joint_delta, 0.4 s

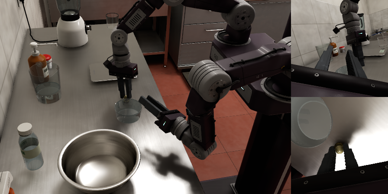R joints 3 64 74 11 46 117, 511 -174 37, -6 14 -99, 78 -61 -13, 20. L joints 9 86 106 112 105 -38, 467 13 142, 54 -82 18, -71 -56 -44, 34. Torso joints 799. Camera 671 862 786, -19 -79 -59, -98 21 2

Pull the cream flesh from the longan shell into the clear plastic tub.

R495514500500481506499
